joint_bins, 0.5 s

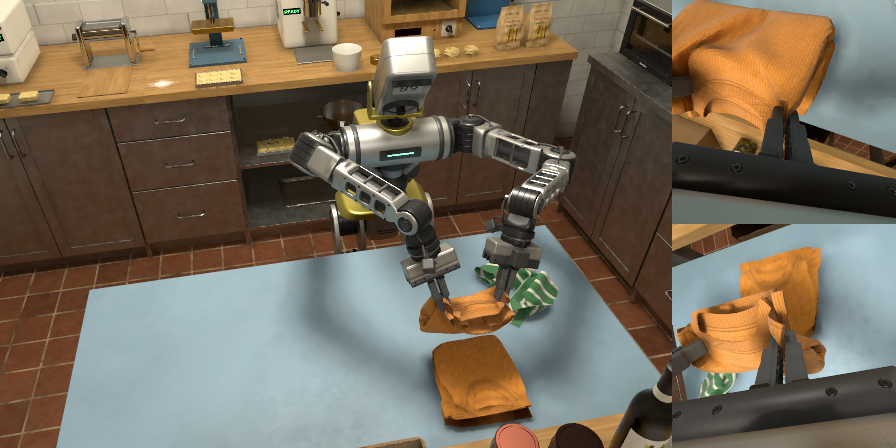R joints 123 12 -127 68 -51 53 39, 605 -36 1024, 36 27 -89, 11 -96 -25, 5. L joints 98 27 -82 73 -91 77 -136, 604 96 1023, 37 -27 -89, 10 96 -25, 4. Torso joints 348. Base. Camera 1424 -397 1932, -78 12 -62, 18 98 -2

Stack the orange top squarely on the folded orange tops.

103 124 132 113 105 111 128 10 113 121 122 112 113 102 116 0 128 128 128 128
